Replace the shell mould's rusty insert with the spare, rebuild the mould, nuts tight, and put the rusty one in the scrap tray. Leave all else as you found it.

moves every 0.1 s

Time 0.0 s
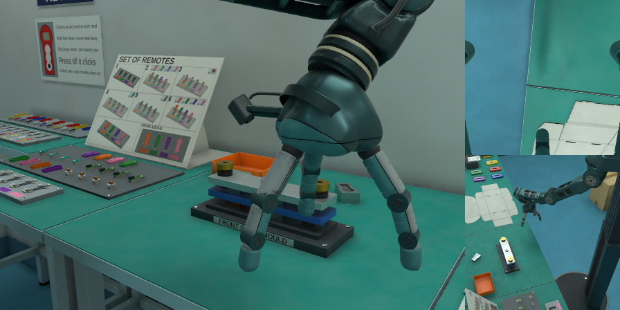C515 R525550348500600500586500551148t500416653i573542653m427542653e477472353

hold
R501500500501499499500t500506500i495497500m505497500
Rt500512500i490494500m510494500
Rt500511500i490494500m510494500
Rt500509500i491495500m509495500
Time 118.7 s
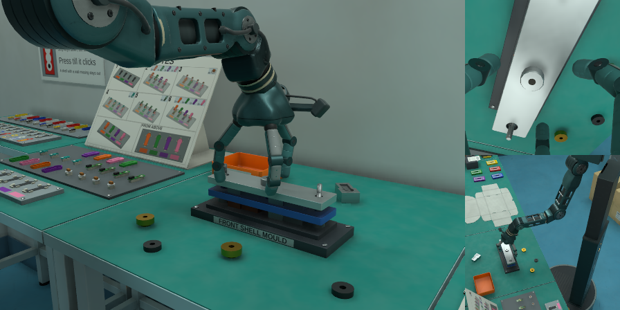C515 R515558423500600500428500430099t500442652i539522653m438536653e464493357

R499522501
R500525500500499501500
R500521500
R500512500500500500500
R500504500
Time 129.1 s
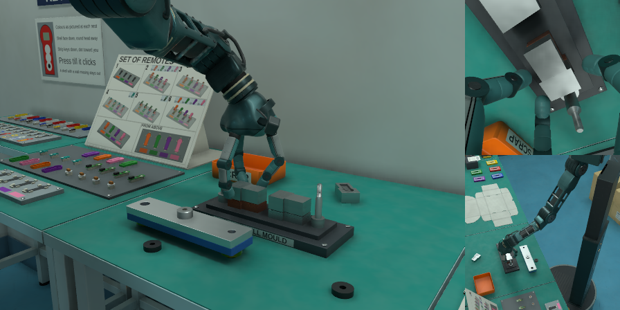C515 R510565437500600500401500514049t500478652i548528652m481511652e468485382

R500500500
hold
Rt500502500i497498500m502499500
Rt500504500i495497500m504497500
hold
Rt500504500i496497500m505497500
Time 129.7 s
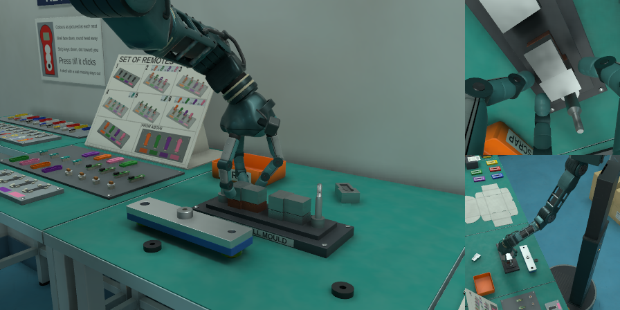C515 R510565437500600500401500514041t500481652i544525652m485509653e468485382

Rt500504500i496497500m505497500
Rt500504500i496498500m505497500
Rt500504500i496498500m505497500
Rt500504500i496498500m505497499
Rt500504500i496498500m503498499
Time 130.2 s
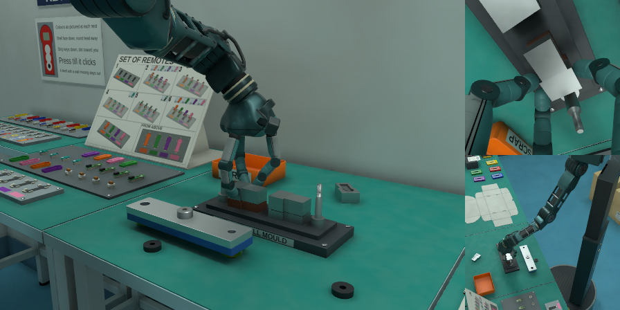C515 R510565437500600500401500514030t500487652i539523652m490506653e468485382

Rt500504500i500500501m500500499
hold
Rt500514492i479488494m520489487
Rt500524483i462478483m533481473
Ri464479484m529483475
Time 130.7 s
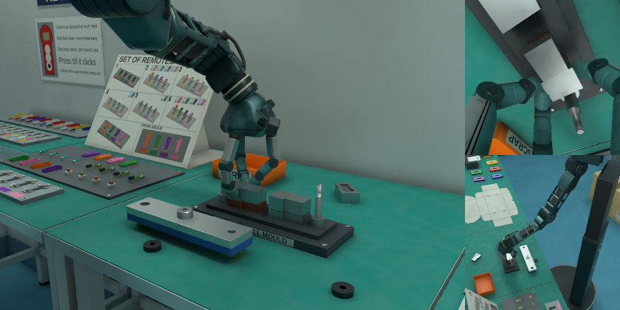C515 R510565437500600500401500514021t500493650i538522652m495503650e468485382

Rt500523483i460477480m531482471
Rt500523483i460477480m531482470
Rt500524482i459476479m532481469
Ri458476478m533481468
R500499500t500525481i457475477m533481467
R500499500499500500500t500526480i456475476m534480466
Rm535480465
Rt500527479i455474474m535480463
Rt500527478i454473473m536479462
Rt500528477i453473472m536479461
Rm537479460
Rt500529477i452472471m537478459
Rt500529476i451472470m538478458
Rt500530475i450471468m538478456
Rt500530474i450471467m539478455
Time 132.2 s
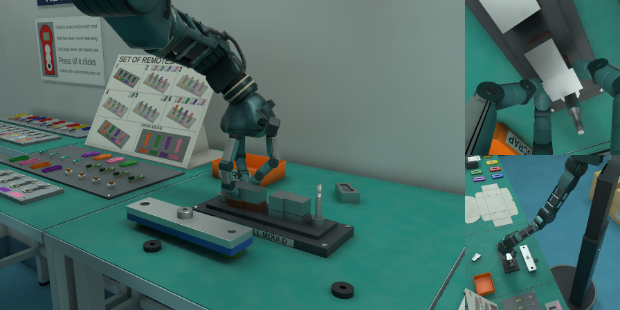C515 R510565437500600500401500514020t500494649i537522652m495503650e469484382

R500498500t500531474i449471466m539477454
hold
hold
R499498499
hold
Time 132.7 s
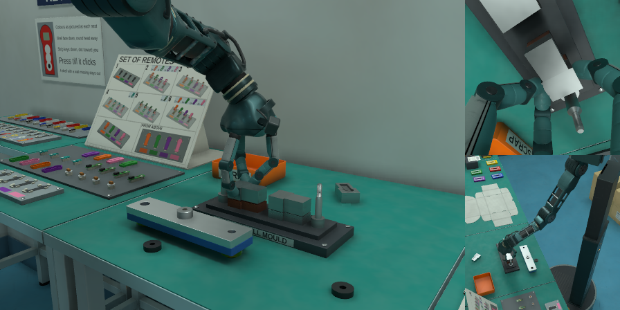C515 R510565437500600500401500514020t500494649i537522652m495503650e469485382

hold
R500485499
R501472496
R507474480500502500500
R513484461500503500500
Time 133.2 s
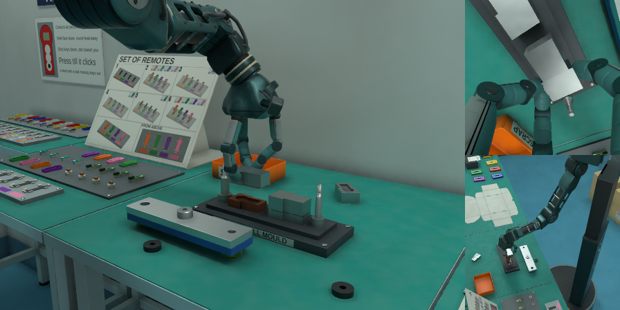C515 R512557431500600500401500516020t500494649i537522652m495503650e467488377

R517495449500504501500
R519502448500504501500
R519509448499504500500
R518513450499503500500
R517516451499503500500
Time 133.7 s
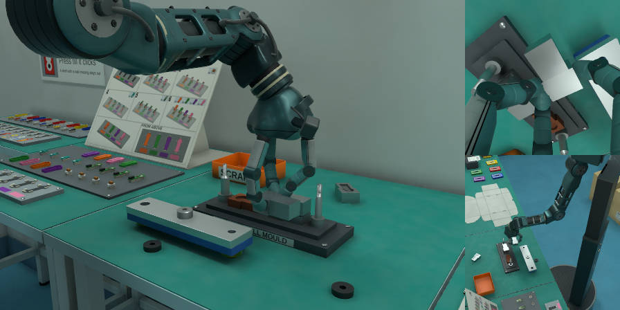C515 R521560404499600500402499522020t500494649i537522652m495503650e464495357

R516518453499504500500
R513522461
R510525471499502500500
R506523485
R501517496
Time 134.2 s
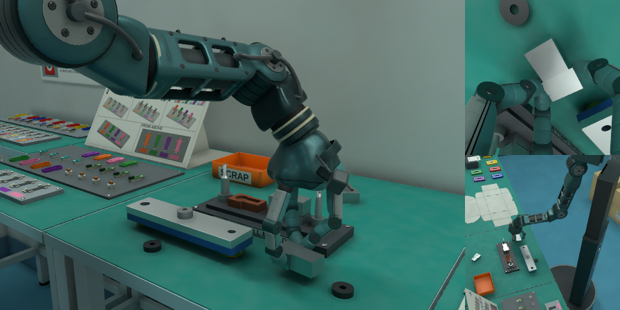C515 R526573388498600499403499526020t500494649i537522652m495503650e463497350

R500508501
hold
hold
hold
hold
